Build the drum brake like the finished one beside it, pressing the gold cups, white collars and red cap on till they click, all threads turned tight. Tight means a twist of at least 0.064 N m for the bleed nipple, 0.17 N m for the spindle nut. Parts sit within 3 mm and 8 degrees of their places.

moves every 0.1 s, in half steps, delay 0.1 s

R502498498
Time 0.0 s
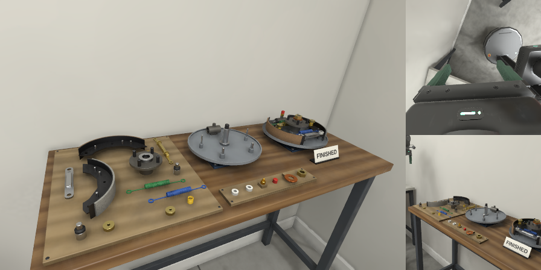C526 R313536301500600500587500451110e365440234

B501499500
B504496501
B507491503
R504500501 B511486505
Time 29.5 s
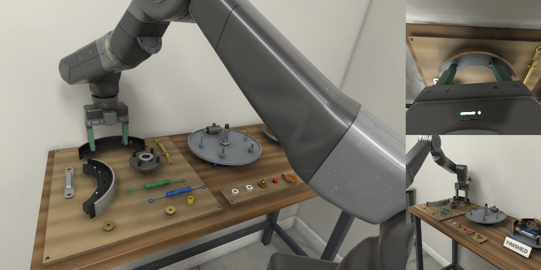C526 R439593406500600500582500557084e494490346

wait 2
R504484499
R511464498500494500500
R534432502502480500500
R564408506502462500500
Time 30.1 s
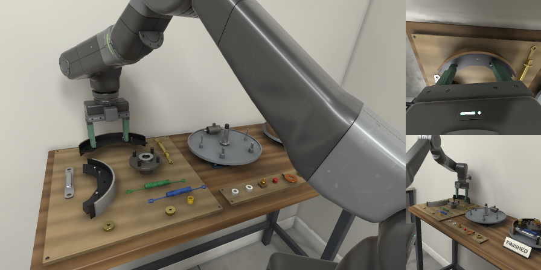C526 R442586406500600500578500562084e498484345

R600410511500442500500
R624434512500426500500
R636464515500420500500
R640484516502418498500
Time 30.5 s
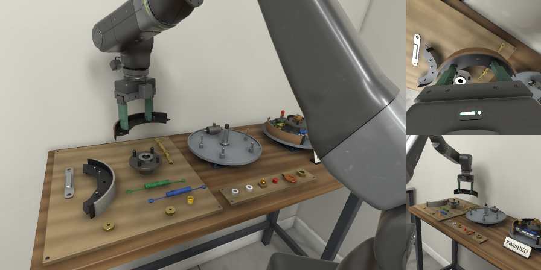C526 R471572409499600499529501596084e515467343

R640496516502416498500
R639496513500416498500
R636496515500418500500
R628498513502424500500
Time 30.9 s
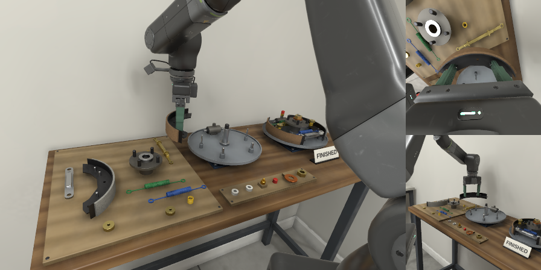C526 R498572412499600499474500596084e530459344

R598508510502442498500
R565518505500460498500
R533524501500478500500
R510520500
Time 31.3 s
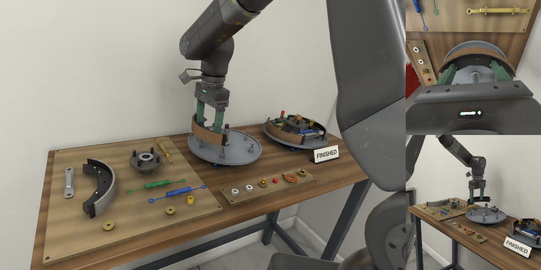C526 R514577414500600500444500583084e536458347

R502510498
hold
hold
hold
R501496496500500500500
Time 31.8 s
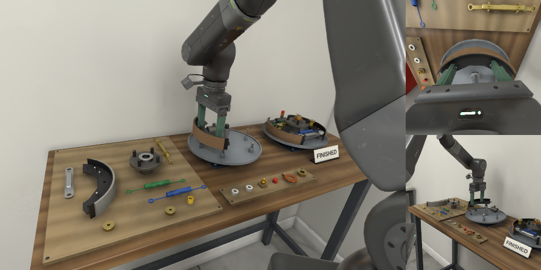C526 R514578414500600500444500583084e536459348

R499496496498498500500
R498498498
R500504498
R502508498
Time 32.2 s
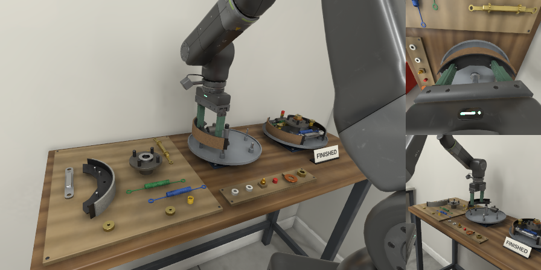C526 R513579414500600499443501582084e535459348

R502508498
R502506498
R501506496
R501508496
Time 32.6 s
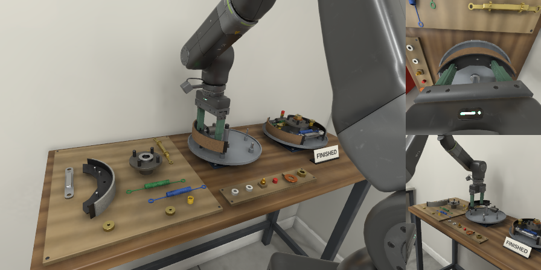C526 R513581414500600499443501582084e535460349

R500508498
R502506498
R502506498
R502508498
